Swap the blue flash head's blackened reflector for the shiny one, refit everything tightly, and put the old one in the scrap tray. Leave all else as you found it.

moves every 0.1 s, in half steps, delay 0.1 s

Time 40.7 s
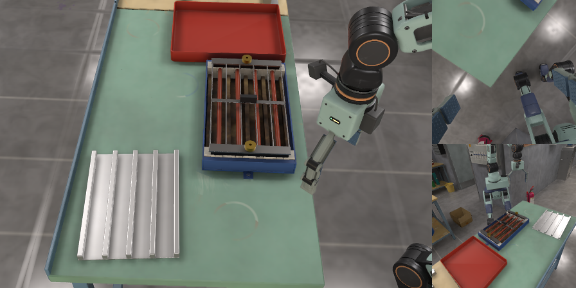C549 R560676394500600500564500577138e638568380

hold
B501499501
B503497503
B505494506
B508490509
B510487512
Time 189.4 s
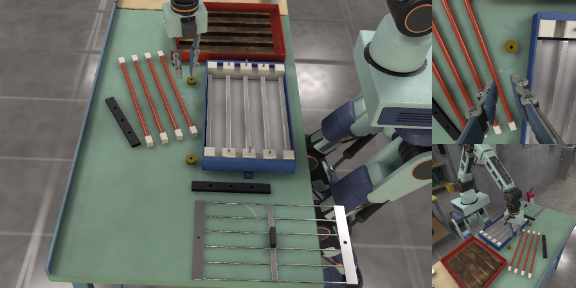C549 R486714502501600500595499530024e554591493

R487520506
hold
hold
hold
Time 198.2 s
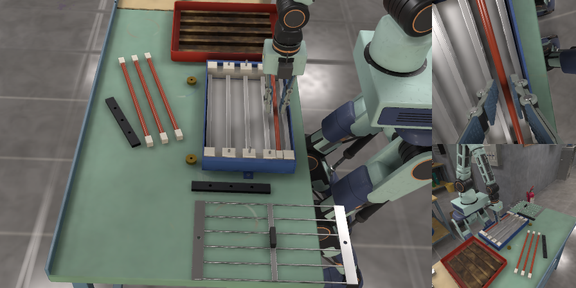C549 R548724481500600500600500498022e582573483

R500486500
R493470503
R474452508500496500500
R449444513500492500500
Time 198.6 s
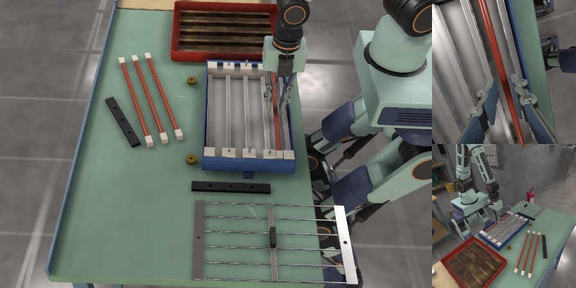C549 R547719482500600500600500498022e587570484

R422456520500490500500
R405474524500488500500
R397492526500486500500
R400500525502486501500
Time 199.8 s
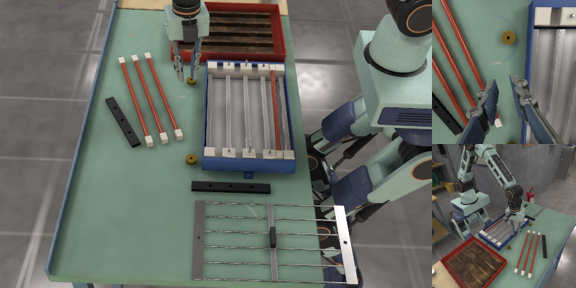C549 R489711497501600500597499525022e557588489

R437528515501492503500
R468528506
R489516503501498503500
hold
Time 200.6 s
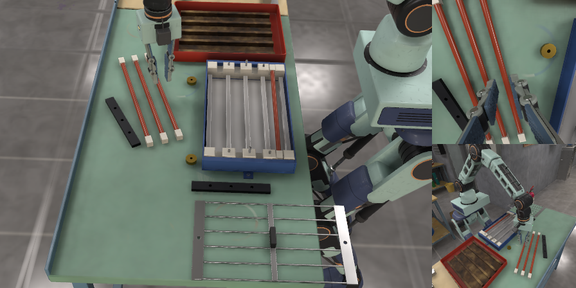C549 R475717501500600500595500532022e547599491

R500548500
R500550500
R502542501
R500530500
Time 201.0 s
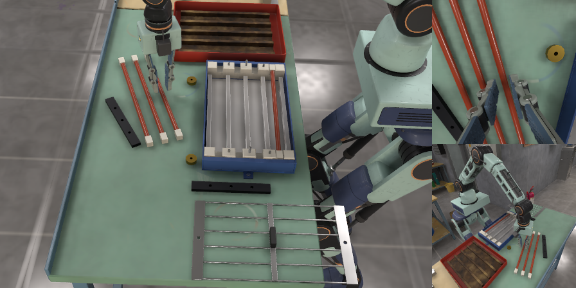C549 R475728501500600500595500532022e543604492

R500514500
hold
hold
R500500500500500500478
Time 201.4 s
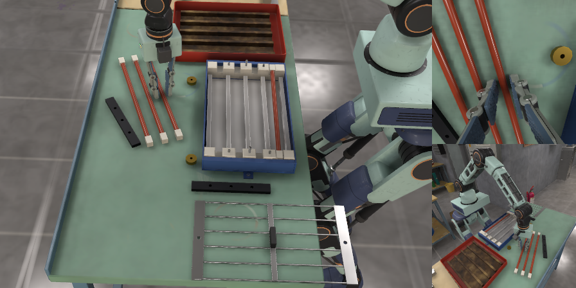C549 R475730501500600500595500532022e542605492

hold
hold
hold
hold
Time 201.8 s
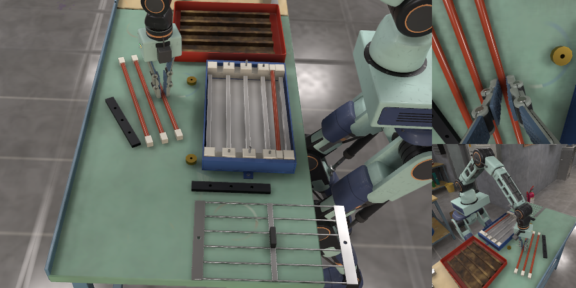C549 R475730501500600500595500532011e542605492

hold
hold
hold
R500478500
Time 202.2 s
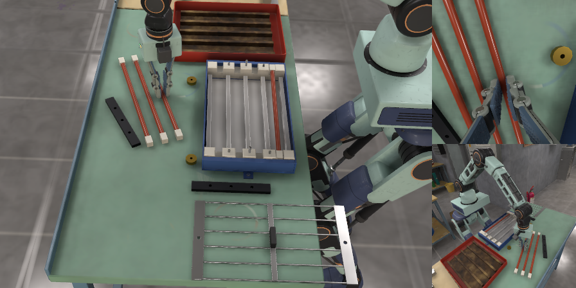C549 R475730501500600500595500532010e542605492

R503454499
R511428497500502500500
R523414493500504500500
R547418485500508500500
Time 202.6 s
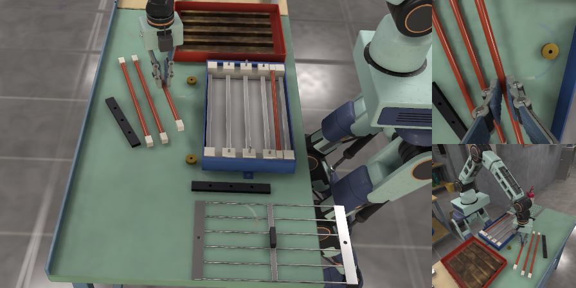C549 R476719500499600500595501531010e546600491

R575436478499512497500
R592462473499514497500
R598482471499516497500
R602494469501516498500
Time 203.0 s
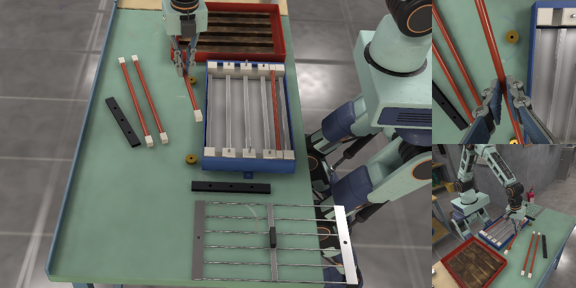C549 R495707494499600500598501521010e564583487

R603498470501516498500
R603500470499516497500
R602502469499516497500
R602504469501518498500
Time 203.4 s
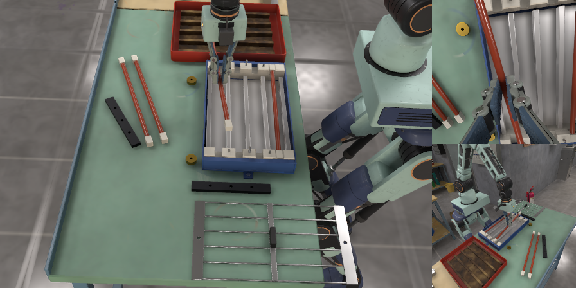C549 R517707487499600500600501509010e579574485

R598510471501516498500
R583524476499514497500
R558538482498510499500
R531546491
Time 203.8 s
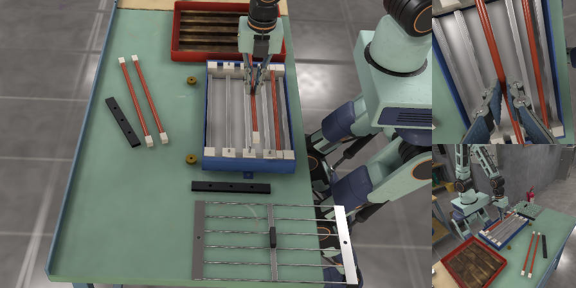C549 R535712482499600500600501498010e586571483

R511542497
R500526500
hold
R500498500500500500500
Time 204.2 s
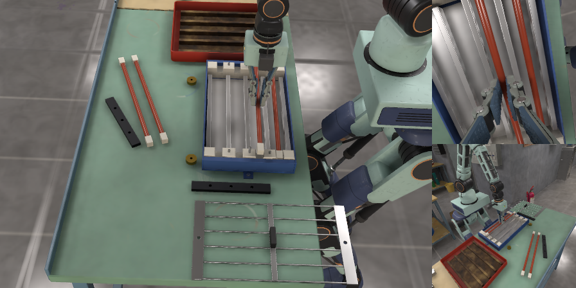C549 R536718482500600500600500498010e582573482

hold
hold
R500502500
R498504499
R498508499
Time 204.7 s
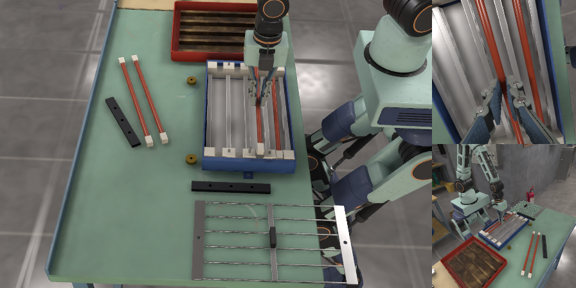C549 R536718481500600500600500498010e581573482

R500510500
R500510500
R500510500
R500510500
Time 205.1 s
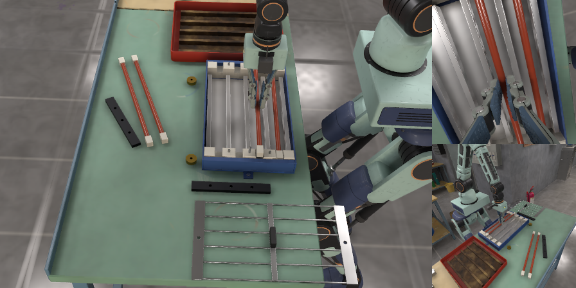C549 R536721481500600500600500498010e579574482

R500510500
R500512500
R500512500
R500512500
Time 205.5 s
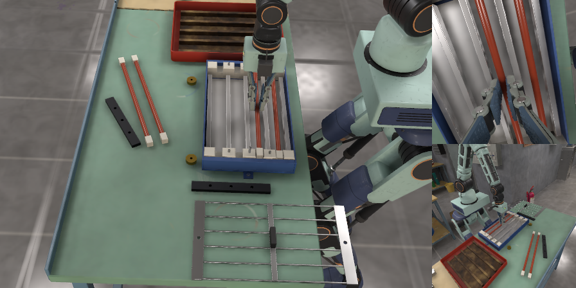C549 R536723481500600500600500498010e577575481

R500512500
R500512500
R500512500
R500514500
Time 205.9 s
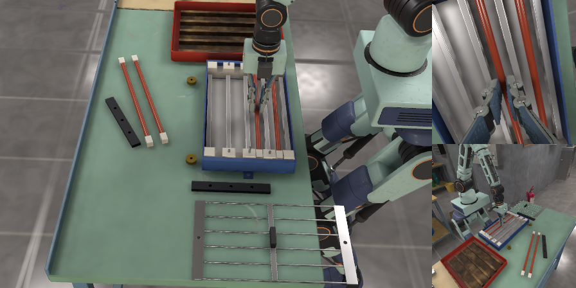C549 R536724482500600500600500498010e576576481

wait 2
R500506500
R500498500
hold
R500496500
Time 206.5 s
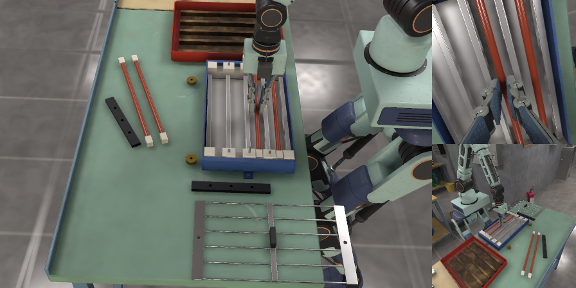C549 R536724481500600500600500498010e576576481

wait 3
R500502500
R500506500
R500510500
R500512500
hold
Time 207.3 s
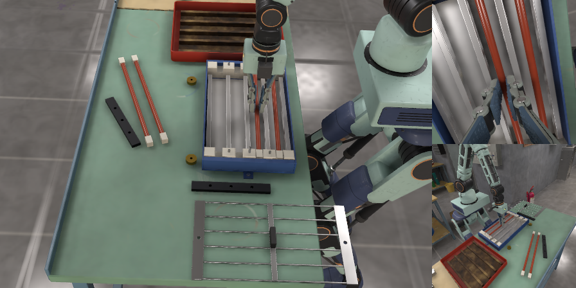C549 R536724481500600500600500498010e576576481

hold
R498500499
hold
hold
hold
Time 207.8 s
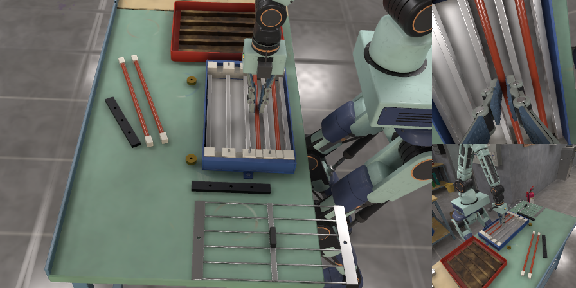C549 R536724481500600500600500498010e576576481

R500500500
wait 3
R500500500500500500512
hold
hold
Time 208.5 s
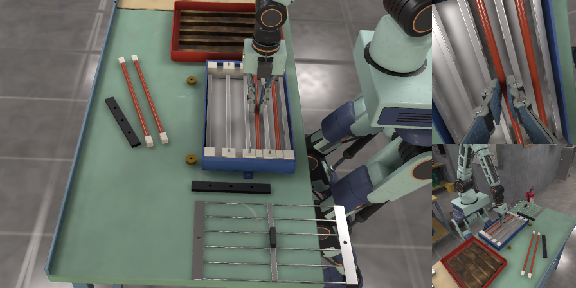C549 R536724481500600500600500498013e576576481

hold
R500496500
R500482500
R492466502
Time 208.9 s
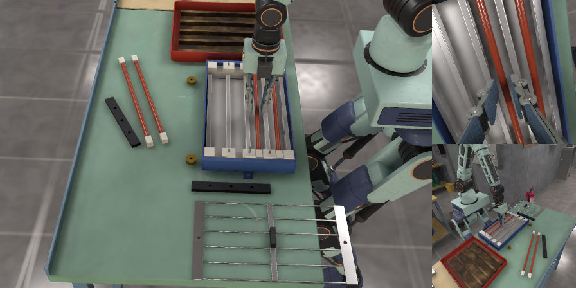C549 R536722481500600500600500498022e578575481

R465448507500496500500
R435444514500490500500
R410460520500488500500
R396480523501486498500
